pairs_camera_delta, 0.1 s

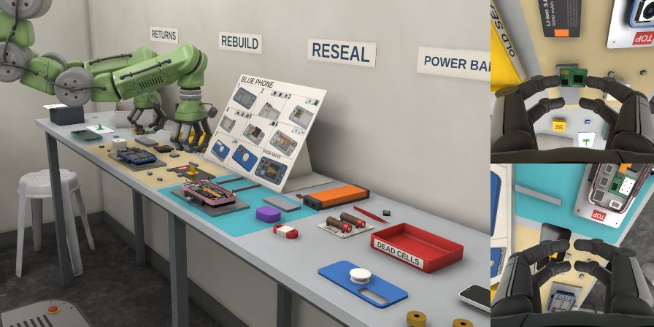R -148 -32 1510, 0 96 28, -59 23 -77, 4, tips 18 -10 131, 18 10 131, -18 10 131, -18 -10 130. L -346 -115 1908, -7 91 40, -86 15 -49, 31, tips 18 25 131, 18 -23 131, -18 -19 130, -18 18 130. Base. Camera 485, 0 -96 -28

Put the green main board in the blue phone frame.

R: position x=+0 y=+0 z=+0 grip=+1 thumb thumb_x=+0 thumb_y=+0 thumb_z=+0 index index_x=+0 index_y=+0 index_z=+0 middle middle_x=+0 middle_y=+0 middle_z=+0 ring ring_x=+0 ring_y=+0 ring_z=+0 | L: position x=-16 y=+15 z=-50 rotation rx=-0.5 ry=-1.6 rz=+0.1 grip=-15 thumb thumb_x=+0 thumb_y=-2 thumb_z=-1 index index_x=+0 index_y=+4 index_z=-1 middle middle_x=+0 middle_y=+0 middle_z=+0 ring ring_x=+0 ring_y=+1 ring_z=+0 | base forward=+0 left=+0 turn_left=+0.0
